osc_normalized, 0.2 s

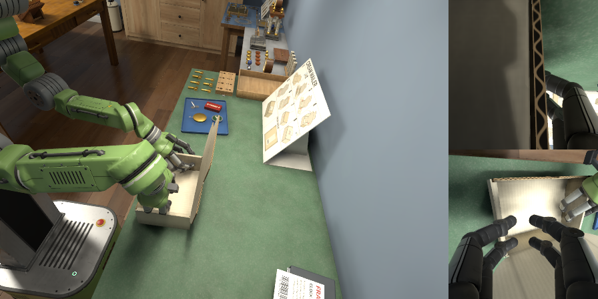R 581 -91 943, -1 40 -92, 0 92 40, 16, tips 18 -16 147, 18 16 147, -18 16 147, -18 -16 147. L 610 112 850, 74 1 -68, -1 100 0, 6, tips 18 11 144, 18 -11 143, -18 -11 144, -18 11 145. Base. Camera 716 -446 1495, 1 71 -70, 99 10 12

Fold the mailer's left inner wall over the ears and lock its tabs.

[0.000, 0.000, 0.000, 0.000, 0.000, 0.000, 0.74, 0.000, 0.000, 0.000, 0.000, 0.000, 0.000, 0.000, 0.000, 0.000, 0.000, 0.000, 0.000, 0.000, 0.000, 0.000, 0.000, 0.000, 0.000, 0.88, 0.000, 0.017, 0.005, 0.000, -0.014, 0.004, 0.000, -0.023, 0.006, 0.000, 0.016, 0.003, 0.000, 0.000, 0.000]
